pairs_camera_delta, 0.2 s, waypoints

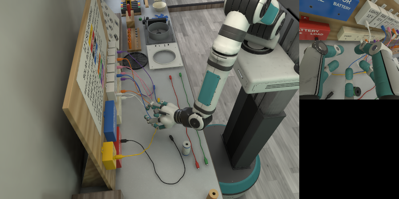R 9 65 984, -70 -2 71, 66 -39 64, 45, tips 0 -31 146, 29 -10 146, 18 25 146, -18 25 146, -29 -10 146. Base. Camera 1059, -5 -65 -76

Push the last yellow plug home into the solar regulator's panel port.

position x=+10 y=-32 z=+40 rotation rx=-0.3 ry=+7.0 rz=+6.5 grip=+1 thumb thumb_x=+0 thumb_y=+0 thumb_z=+0 index index_x=+0 index_y=+0 index_z=+0 middle middle_x=+0 middle_y=+0 middle_z=+0 ring ring_x=+0 ring_y=+0 ring_z=+0 little little_x=+0 little_y=+0 little_z=+0 | base forward=+0 left=-1 turn_left=+0.0
